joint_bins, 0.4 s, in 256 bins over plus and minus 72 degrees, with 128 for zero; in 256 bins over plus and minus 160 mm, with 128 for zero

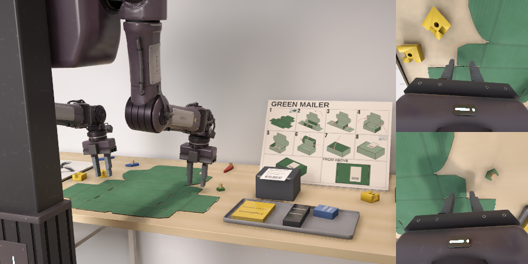R joints 3 -4 2 79 -9 -81 7, 458 -177 37, 0 10 -99, 0 -99 -10, 36. L joints 3 -5 2 79 -4 -81 2, 459 179 39, 0 -10 -100, 0 -100 10, 36. Torso joints 899. Base. Camera -894 -745 492, 91 37 -19, 37 -93 -3

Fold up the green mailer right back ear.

130 128 128 123 128 131 128 83 129 128 128 123 128 131 128 84 128 128 128 128
